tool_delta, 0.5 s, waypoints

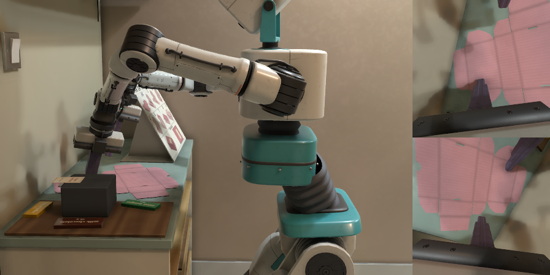R -314 346 1510, -27 96 -6, -91 -28 -32, 0. L -335 394 1314, -28 94 18, 92 21 34, 0. Base. Camera 412, 0 19 98, 100 -1 0

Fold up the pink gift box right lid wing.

R502513511500500499501 L493505502500500500500
